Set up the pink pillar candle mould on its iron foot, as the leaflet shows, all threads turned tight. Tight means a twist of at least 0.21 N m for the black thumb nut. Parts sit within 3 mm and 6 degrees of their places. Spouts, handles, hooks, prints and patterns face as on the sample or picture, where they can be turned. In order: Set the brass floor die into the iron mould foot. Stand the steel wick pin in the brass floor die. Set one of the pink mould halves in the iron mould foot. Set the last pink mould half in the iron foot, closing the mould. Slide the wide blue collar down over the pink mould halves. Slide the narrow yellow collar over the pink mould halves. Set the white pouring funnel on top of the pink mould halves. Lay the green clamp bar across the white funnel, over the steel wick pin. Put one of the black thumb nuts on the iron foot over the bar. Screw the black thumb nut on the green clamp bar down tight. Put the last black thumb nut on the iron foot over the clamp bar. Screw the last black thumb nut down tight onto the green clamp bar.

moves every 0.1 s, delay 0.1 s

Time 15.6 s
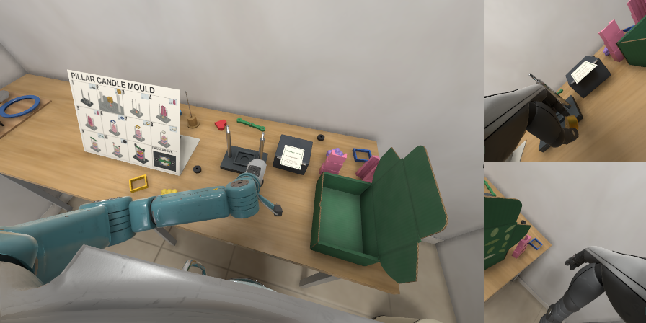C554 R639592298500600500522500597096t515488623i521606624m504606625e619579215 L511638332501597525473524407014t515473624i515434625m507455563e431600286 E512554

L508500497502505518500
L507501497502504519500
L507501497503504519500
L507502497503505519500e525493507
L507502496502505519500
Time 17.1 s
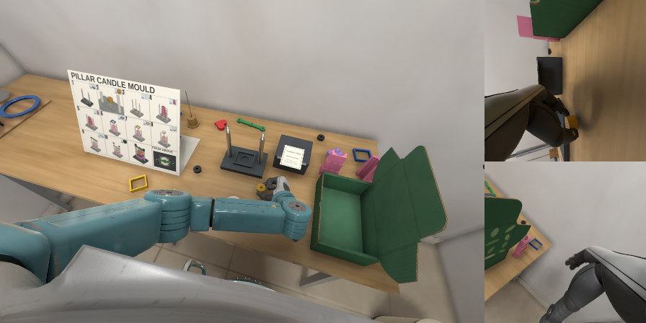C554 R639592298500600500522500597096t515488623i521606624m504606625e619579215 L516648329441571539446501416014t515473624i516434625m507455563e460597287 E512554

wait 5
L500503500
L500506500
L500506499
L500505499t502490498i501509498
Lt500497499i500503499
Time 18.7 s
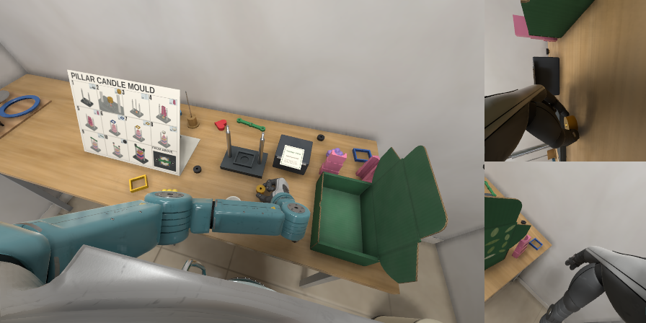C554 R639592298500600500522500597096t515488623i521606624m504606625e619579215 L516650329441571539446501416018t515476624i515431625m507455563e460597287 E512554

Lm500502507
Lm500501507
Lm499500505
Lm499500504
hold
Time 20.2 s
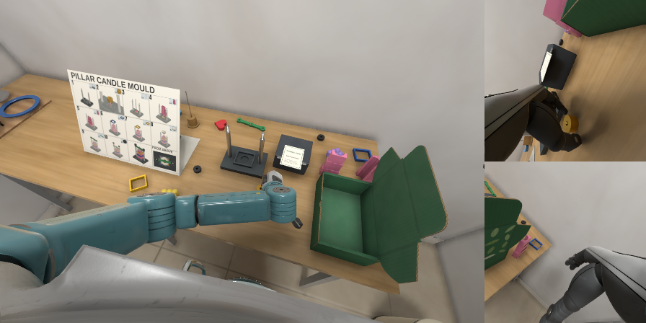C554 R639592298500600500522500597096t515488623i521606624m504606625e619579215 L516649330464591519464505407029t515484624i515423625m506457574e451599287 E512554

L497498502495492485500
L497499501494492485500
L497499501494492486500
L497499501495492487500e487502497
L497499501496494489500
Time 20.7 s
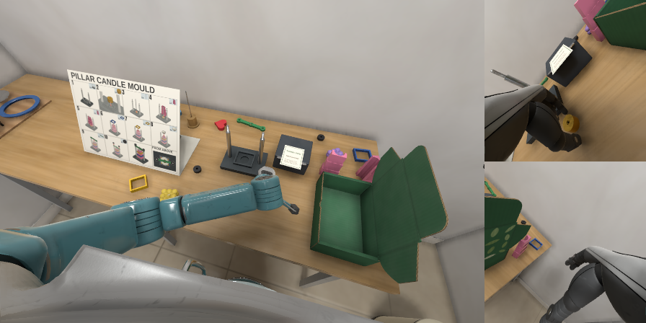C554 R639592298500600500522500597096t515488623i521606624m504606625e619579215 L515649330487599505479502402029t515484624i515423625m506457574e444601285 E512554

L498500501497496492500
L499500500498498496500
L500500500500499498500
hold
L500500500500500500500
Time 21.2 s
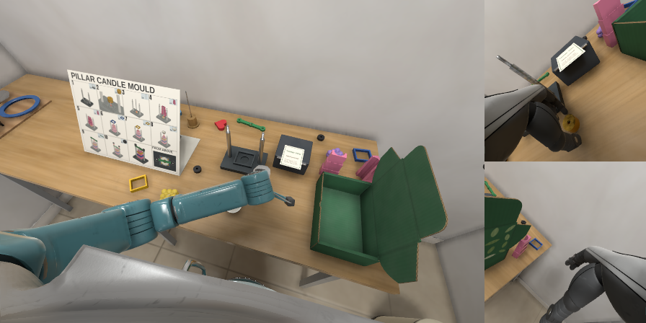C554 R639592298500600500522500597096t515488623i521606624m504606625e619579215 L515649330500600500486500401029t515484624i515423625m506457574e440602284 E512554

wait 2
L500500501
L500501502t500497500i500503500
L500501502t500495500i500505500
Lt500495500
Lt500495500i500505500
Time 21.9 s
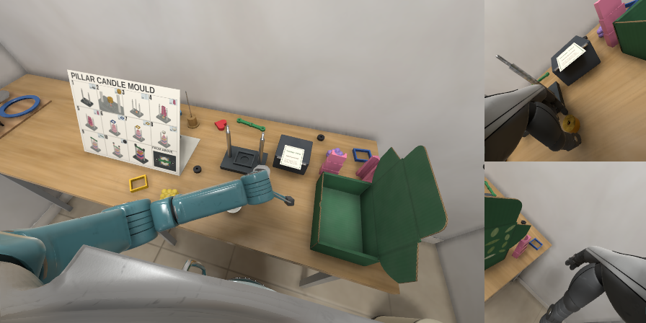C554 R639592298500600500522500597096t515488623i521606624m504606625e619579215 L515649330500600500486500401026t515482624i515425625m506457574e440602284 E512554

Lt500496500i500505500
Lt500496500i500505500
Lt500496500i500505500
Lt500495500i500505500
Lt500500499i500505500
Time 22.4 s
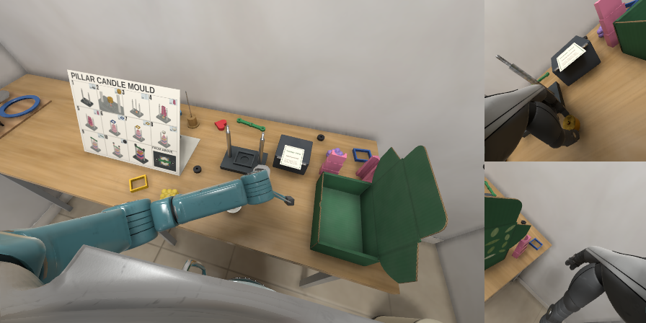C554 R639592298500600500522500597096t515488623i521606624m504606625e619579215 L515649330500600500486500401016t515476625i516432625m506457574e440602284 E512554

Lt500496499i500504499
Lt501492498i501508498m500500498
Lt501486497i501510497m501500497
Lt501487497
Lt501487497i501511497m500500497
Lm500500497
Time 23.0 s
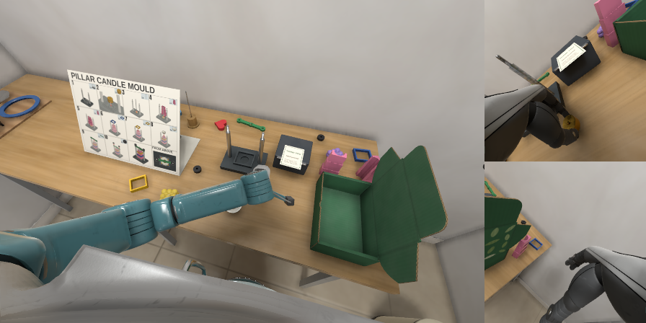C554 R639592298500600500522500597096t515488623i521606624m504606625e619579215 L515649330500600500486500401014t515474624i515434625m507457571e440602284 E512554

Lm500500497
Lm500500497
hold
L500495500m500500497
L500486500
L497477500500497500500
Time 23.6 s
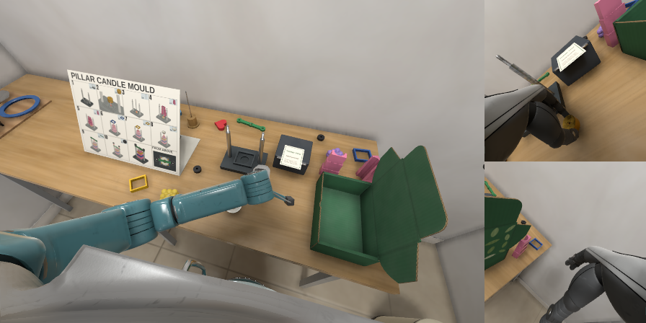C554 R639592298500600500522500597096t515488623i521606624m504606625e619579215 L515649330500600500486500401014t515474624i515434625m507457566e440602284 E512554

L492471499500493500500m500499498
L486473500500489500500
L481480505500485500500
L480487517500484500500e501496507
L483490534500484501500e505491514
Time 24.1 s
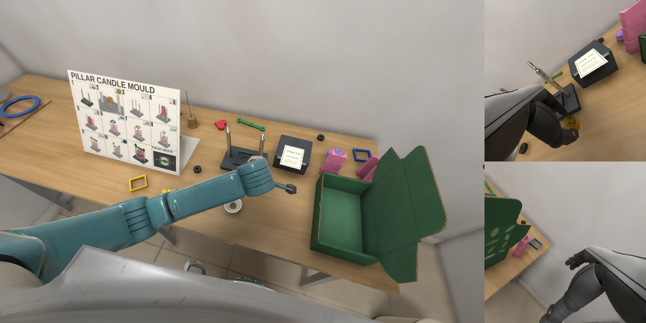C554 R639592298500600500522500597096t515488623i521606624m504606625e619579215 L509636331500600500501500400014t515474624i515434625m507456563e440602285 E512554

L487491546500486501500e510487519
L490492550500488500500e513485520
L491497548500490500500
L492505544500492500500
L495514532501494500500
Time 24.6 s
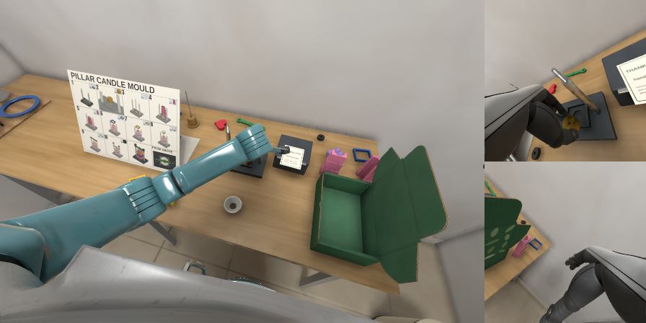C554 R639592298500600500522500597096t515488623i521606624m504606625e619579215 L502633353499600499525500403014t515474624i515434625m507456563e445595294 E512554

L498520516
L500518504
L500510500
hold
hold
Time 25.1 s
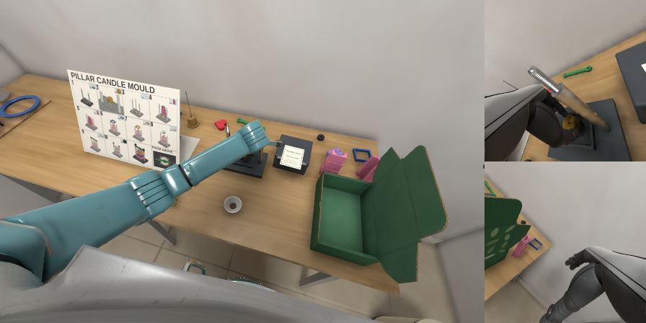C554 R639592298500600500522500597096t515488623i521606624m504606625e619579215 L501640361499600500530500405014t515474624i515434625m507456563e448594295 E512554

Lt500488498i502512497m500499499
hold
hold
hold
hold
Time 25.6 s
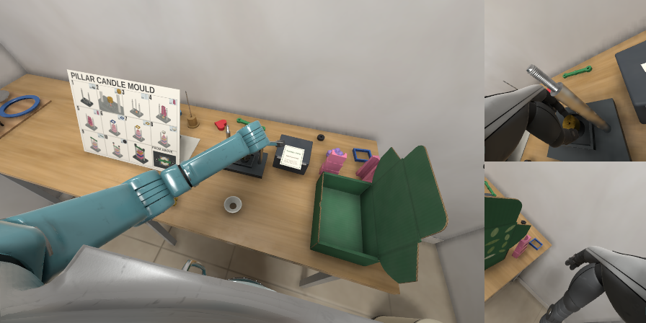C554 R639592298500600500522500597096t515488623i521606624m504606625e619579215 L501640361499600500530500405015t514474625i515434625m507455562e448594295 E512554

hold
L499503499500500499500
L499507499500500498500
L499509499
L499509499
L500507500
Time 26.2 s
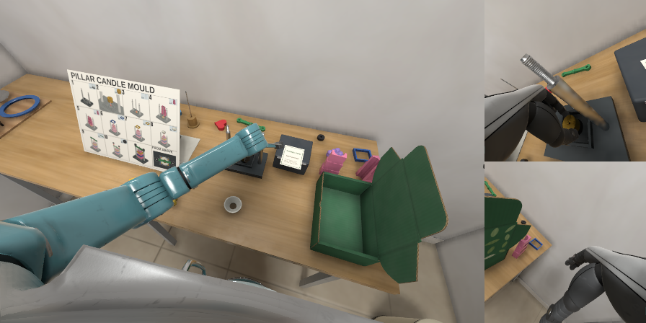C554 R639592298500600500522500597096t515488623i521606624m504606625e619579215 L501643361501600500530500405015t514474625i515434625m507455562e448594294 E512554

L500506500
L500504500
hold
hold
L500500500
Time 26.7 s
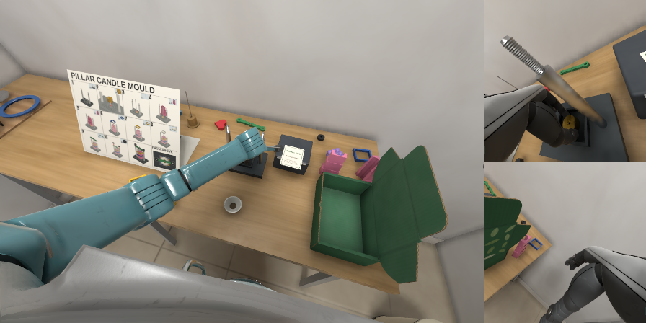C554 R639592298500600500522500597096t515488623i521606624m504606625e619579215 L501645361501600500530500405015t514474625i515434625m507455562e448595294 E512554

hold
hold
L500500500t501494499i501506499
Lt500501500i500501500
Li500499500
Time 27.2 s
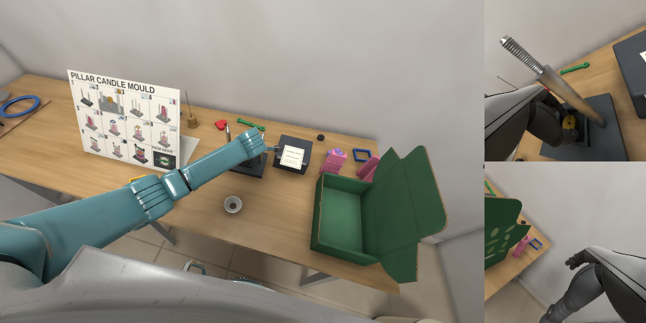C554 R639592298500600500522500597096t515488623i521606624m504606625e619579215 L501645361501600500530500405015t515474625i515434626m507455562e448595294 E512554

Lt500502500i500499500
Lt499502500i500498500
Lt499504500i500497500
Lt499506500i500494500m500501504
Lt500507500i500493500m500502507
Li500492500m500501508
Lt499508500m500500507
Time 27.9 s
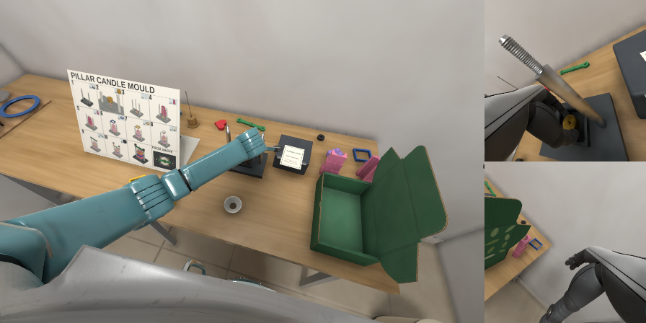C554 R639592298500600500522500597096t515488623i521606624m504606625e619579215 L501645361501600500530500405016t516475624i516432625m507456566e448595294 E512554

Lt498509500i499491500m500500505
Li499490500m500500502
Lt498510501m500500502
L500498500t497511501i499489501
Li499488502
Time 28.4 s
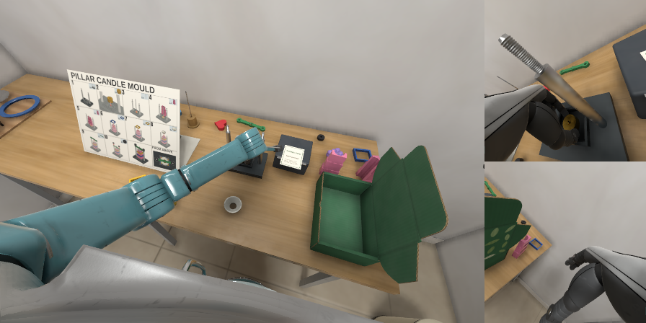C554 R639592298500600500522500597096t515488623i521606624m504606625e619579215 L501646361501600500530500405017t517476623i515431624m507457574e448595293 E512554

Lt496512501i499488502
Lt496511501i499488502
L500502500500500500500i500489501
Lt496510501
L499501500
L499493500
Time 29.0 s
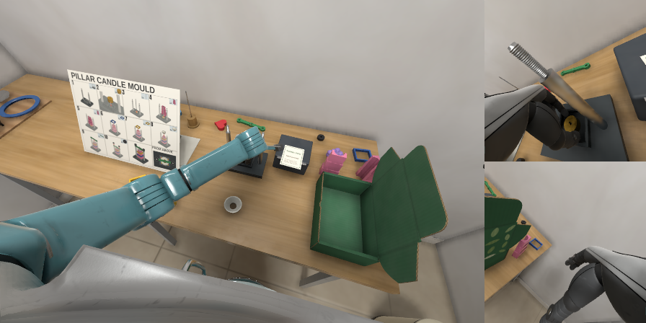C554 R639592298500600500522500597096t515488623i521606624m504606625e619579215 L501644361501600501531500405022t516479624i515428625m507457574e448595294 E512554

L499483500
L499471500t498503500i500497500e495494508
L499460500t502490499i501511499m500500499e495491511
L498452502t502495500i500501500m499500500e496488512
L496447505500500500500t502495500i500503500e498486514
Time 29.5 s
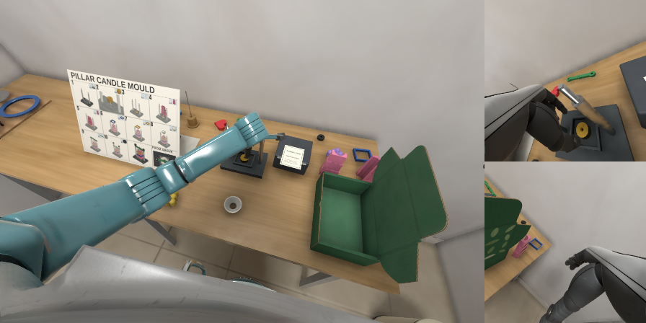C554 R639592298500600500522500597096t515488623i521606624m504606625e619579215 L501630361502600501530500405027t514482625i515424625m507456574e446593296 E512554

L490448509t501499500i500502500e496483516
L485450514t501494499i501509499m500500499
L479454520t501500500i500501500m501500500
L474460525t500495499i500505499
L469466529t500501500i499499500m500500501
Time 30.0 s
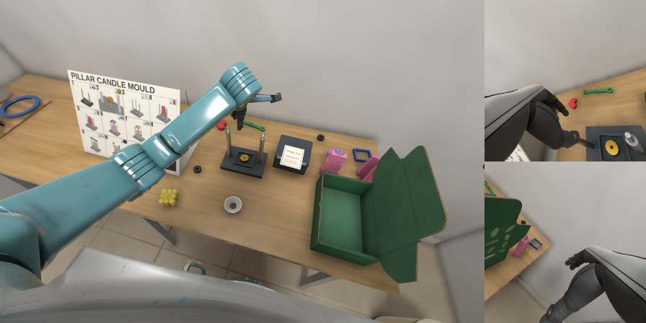C554 R639592298500600500522500597096t515488623i521606624m504606625e619579215 L492603370502600501530500405021t515478624i515427625m507457574e442582306 E512554

L466470532
L465473533
L466475531
L472480525
L480486519
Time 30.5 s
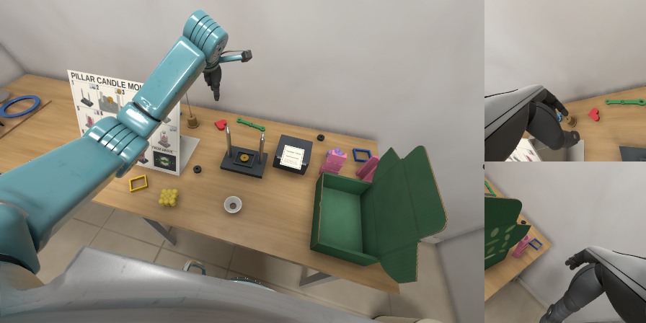C554 R639592298500600500522500597096t515488623i521606624m504606625e619579215 L476590384502600500530500405021t515478624i515427625m506457574e437573312 E512554

L490493510
L496497504
hold
hold
hold
R500502500 L500502500
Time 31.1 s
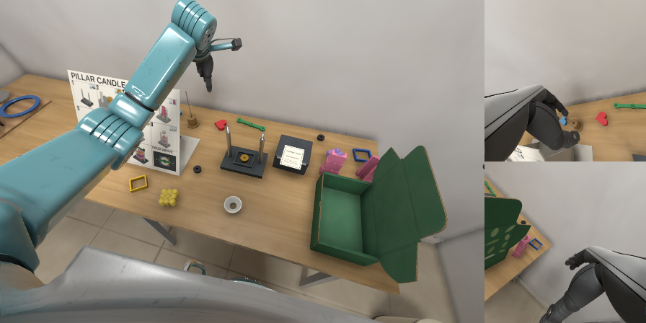C554 R639592298500600500522500597096t515488623i521606624m504606625e619579215 L472587388502600500530500405021t515479624i515427625m506457574e435570314 E512554

R500506500e501504499 L500507500e501508500
R500513500e503510498 L500514500e504518501
R500519501e503516498 L501521500e506527501
R500525501e502520498 L501525501e506530501
R500528500e500522498 L500527501e505531500
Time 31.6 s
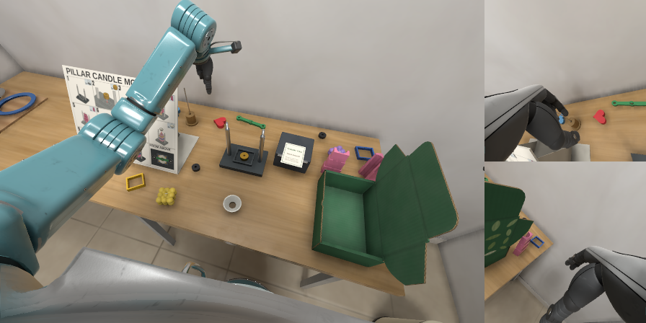C554 R638593297500600500522500597096t515488623i521606624m504606625e620578212 L472588387502600500530500405021t515479624i515427625m506457574e436571312 E512554

R500525500e500522499 L500525500e504529501
R500521500e501520500 L500522500e504527502
R500520500499500500500e501520501 L500521500e504526502
R500520500e501519501 L500520500e503525503
R500520500e501520500 L500520500e503525503
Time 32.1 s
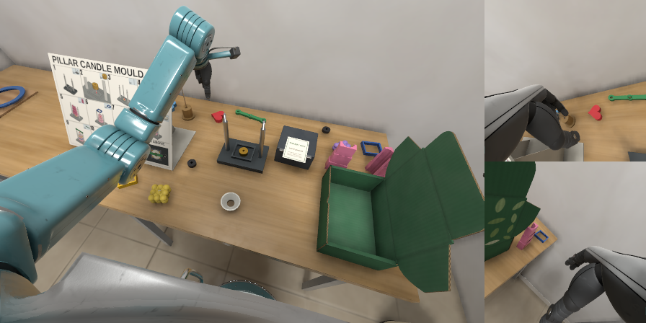C554 R637594294500600499522501597096t515488623i521606624m504606625e619578208 L471589384502600500530500405021t515479624i515427625m506457574e438575309 E512554

R500521500e501521500 L500521500e503526503
R500521500e500522500 L500521500e504526503
R500521500e500521500 L500521500e504526503
R500519500e501520500 L500519500e504525504
R500520500e500521500 L500520500e504526504
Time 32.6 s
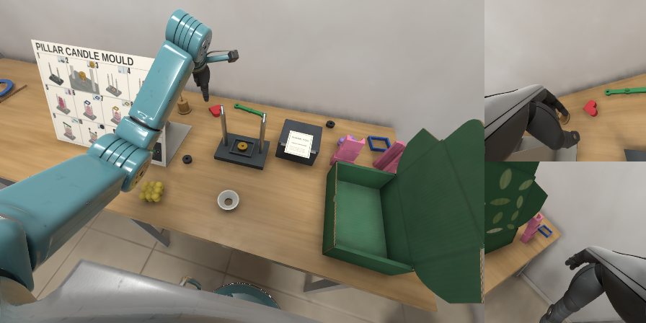C554 R637594290500600499522501597096t515488623i521606624m504606625e618578204 L470590380502600500530500405021t515479624i515427625m506457574e438578306 E512554

R500520500e500522500 L500519500e504526504
R500520500e500522500 L500519499e505527503
R500516500501500500500e501520501 L500515499e507525504
R500510500e502516501 L500510499e507520504
Le506511503
